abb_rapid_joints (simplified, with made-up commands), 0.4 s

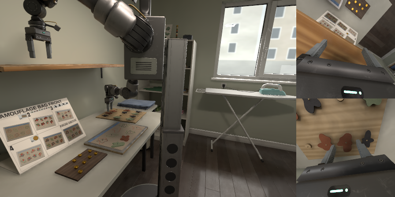R joints 14 13 38 76 15 -95 -45, 404 -574 59, 0 1 -100, 17 98 1, 64. L joints 125 8 -112 84 -78 36 163, 551 99 539, 0 0 -100, 0 100 0, 110. Torso joints 879. Base. Camera 14 881 524, 1 -97 -23, -100 -2 2
T_ROB_R: MoveAbsJ [13.8,12.5,38.4,76.0,14.8,-94.8,-44.8], v10, fine, tool0;
T_ROB_R: g_MoveTo 63.8;
T_ROB_L: MoveAbsJ [125.2,8.2,-112.5,83.8,-77.6,36.3,162.6], v10, fine, tool0;
T_ROB_L: g_MoveTo 110.0;
Set_torso [878.5];
Set_base [0.0,0.0,0.0];

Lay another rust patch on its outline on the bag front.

T_ROB_R: MoveAbsJ [14.9,13.3,38.3,73.6,14.5,-93.4,-44.7], v30, fine, tool0;
T_ROB_L: MoveAbsJ [125.2,8.1,-112.5,83.7,-77.6,36.4,162.6], v10, fine, tool0;
